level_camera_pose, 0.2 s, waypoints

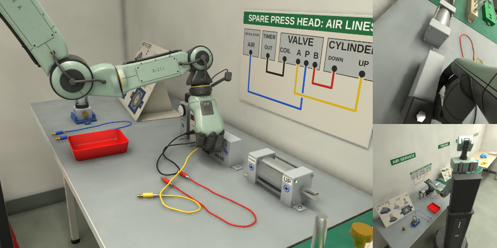R 66 419 945, -8 93 35, 26 36 -90, 0, tips 19 44 127, 25 67 130, 8 55 76, -13 51 67. Base. Camera 455, 0 34 94, 100 0 0
R517605486492593535526536410000t500500500i500500500m500500500r500500500 B500500500

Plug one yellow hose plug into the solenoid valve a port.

R516605486492593535526536410000t498500499i500501500
